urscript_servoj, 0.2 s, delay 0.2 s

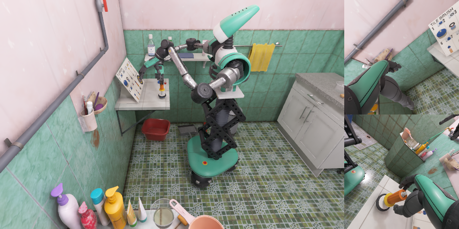R joints 88 55 -94 90 122 -61 -67, 486 -170 980, 2 4 -100, 0 100 4, 49, tips 15 15 124, 24 79 125, 6 79 125, -10 40 65, -21 39 58. L joints 74 41 -39 103 53 -103 38, 538 203 1195, 0 0 -100, -100 0 0, 96, tips 15 12 123, 21 -106 124, 4 -106 125, -13 -107 122, -28 -104 102. Torso joints 318. Base. Camera 435 1240 1660, -2 -81 -59, -100 2 1
servoj([1.5350, 0.9673, -1.6398, 1.5782, 2.1322, -1.0633, -1.1609]) # right
rq_move(124) # right
set_thumb([0.015, 0.015, 0.124]) # right
set_index([0.024, 0.079, 0.125]) # right
set_middle([0.006, 0.079, 0.125]) # right
set_ring([-0.010, 0.040, 0.065]) # right
set_little([-0.021, 0.039, 0.058]) # right
servoj([1.2864, 0.7207, -0.6745, 1.7913, 0.9207, -1.7975, 0.6670]) # left
rq_move(0) # left
set_thumb([0.015, 0.012, 0.123]) # left
set_index([0.021, -0.106, 0.124]) # left
set_middle([0.004, -0.106, 0.125]) # left
set_ring([-0.013, -0.107, 0.122]) # left
set_little([-0.028, -0.104, 0.102]) # left
set_torso([0.318])
set_base([0.000, 0.000, 0.0000])

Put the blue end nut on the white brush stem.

servoj([1.6437, 1.0715, -1.6419, 1.6238, 2.1340, -1.1005, -1.0379]) # right
set_thumb([0.015, 0.014, 0.124]) # right
set_ring([-0.010, 0.040, 0.066]) # right
set_little([-0.021, 0.039, 0.059]) # right
servoj([1.2920, 0.7175, -0.6751, 1.7914, 0.9207, -1.8024, 0.6686]) # left
set_torso([0.317])
